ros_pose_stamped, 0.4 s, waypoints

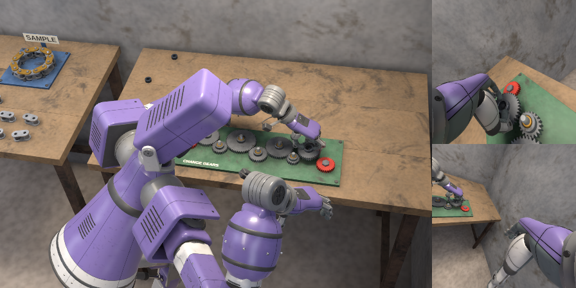R 320 -364 307, 0 0 -100, 100 0 0, 96, tips 15 -12 123, 21 106 124, 4 106 125, -13 107 122. L 600 -16 48, 11 -4 -99, -68 72 -10, 13, tips 18 -29 107, 17 -68 108, 6 -45 63, -10 -43 56. Base. Camera -134 -956 1390, 27 61 -74, 88 -47 -6
right_pose: {position: {x: 0.3203, y: -0.3642, z: 0.3066}, orientation: {x: -0.707, y: -0.707, z: 0.000, w: 0.000}}
right_gripper: {position: 0.0960}
right_thumb: {thumb_x: 0.0149, thumb_y: -0.0120, thumb_z: 0.1231}
right_index: {index_x: 0.0211, index_y: 0.1056, index_z: 0.1242}
right_middle: {middle_x: 0.0039, middle_y: 0.1063, middle_z: 0.1253}
right_ring: {ring_x: -0.0125, ring_y: 0.1067, ring_z: 0.1216}
left_pose: {position: {x: 0.6001, y: -0.0157, z: 0.0480}, orientation: {x: -0.370, y: 0.927, z: -0.038, w: 0.045}}
left_gripper: {position: 0.0125}
left_thumb: {thumb_x: 0.0177, thumb_y: -0.0289, thumb_z: 0.1072}
left_index: {index_x: 0.0173, index_y: -0.0680, index_z: 0.1084}
left_middle: {middle_x: 0.0063, middle_y: -0.0448, middle_z: 0.0629}
left_ring: {ring_x: -0.0100, ring_y: -0.0433, ring_z: 0.0559}
base: {forward: 0.0000, left: 0.0000, turn_left: 0.000}

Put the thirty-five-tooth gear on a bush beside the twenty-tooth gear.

right_pose: {position: {x: 0.3201, y: -0.3642, z: 0.3066}, orientation: {x: -0.707, y: -0.707, z: 0.000, w: 0.000}}
left_pose: {position: {x: 0.6031, y: -0.0161, z: 0.0458}, orientation: {x: -0.369, y: 0.928, z: -0.030, w: 0.033}}
left_gripper: {position: 0.0000}
left_thumb: {thumb_x: 0.0196, thumb_y: -0.0547, thumb_z: 0.0912}
left_index: {index_x: 0.0231, index_y: -0.0404, index_z: 0.0900}
left_middle: {middle_x: 0.0063, middle_y: -0.0449, middle_z: 0.0629}
left_ring: {ring_x: -0.0100, ring_y: -0.0434, ring_z: 0.0559}
